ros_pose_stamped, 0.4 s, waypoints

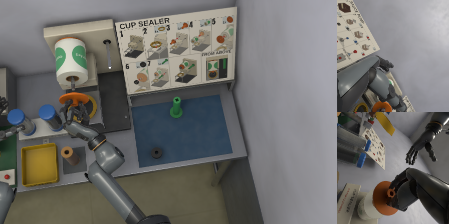R 579 -160 1056, 96 -29 -1, 27 86 44, 19, tips 17 27 124, 25 64 125, 6 60 124, -14 43 56. L 562 8 1204, 28 -95 16, -96 -27 9, 96, tips 17 13 122, 29 -106 123, 6 -107 125, -18 -107 121. Base. Camera 15 -227 2228, 32 -16 -93, -44 -90 1
right_pose: {position: {x: 0.5789, y: -0.1603, z: 1.0564}, orientation: {x: 0.263, y: 0.662, z: 0.058, w: 0.700}}
right_gripper: {position: 0.0190}
right_thumb: {thumb_x: 0.0169, thumb_y: 0.0268, thumb_z: 0.1235}
right_index: {index_x: 0.0251, index_y: 0.0641, index_z: 0.1248}
right_middle: {middle_x: 0.0056, middle_y: 0.0604, middle_z: 0.1240}
right_ring: {ring_x: -0.0136, ring_y: 0.0431, ring_z: 0.0564}
left_pose: {position: {x: 0.5618, y: 0.0082, z: 1.2039}, orientation: {x: 0.535, y: -0.365, z: 0.589, w: 0.483}}
left_gripper: {position: 0.0960}
left_thumb: {thumb_x: 0.0168, thumb_y: 0.0126, thumb_z: 0.1220}
left_index: {index_x: 0.0291, index_y: -0.1060, index_z: 0.1235}
left_middle: {middle_x: 0.0056, middle_y: -0.1069, middle_z: 0.1246}
left_ring: {ring_x: -0.0180, ring_y: -0.1070, ring_z: 0.1210}
base: {forward: 0.0000, left: 0.0000, turn_left: 0.000}

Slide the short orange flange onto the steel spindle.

right_pose: {position: {x: 0.5894, y: -0.1638, z: 1.0574}, orientation: {x: 0.258, y: 0.664, z: 0.062, w: 0.699}}
right_gripper: {position: 0.0043}
right_thumb: {thumb_x: 0.0188, thumb_y: 0.0424, thumb_z: 0.1195}
right_index: {index_x: 0.0241, index_y: 0.0542, index_z: 0.1217}
right_middle: {middle_x: 0.0056, middle_y: 0.0553, middle_z: 0.1219}
right_ring: {ring_x: -0.0135, ring_y: 0.0433, ring_z: 0.0565}
left_pose: {position: {x: 0.5618, y: 0.0080, z: 1.2039}, orientation: {x: 0.535, y: -0.365, z: 0.589, w: 0.483}}
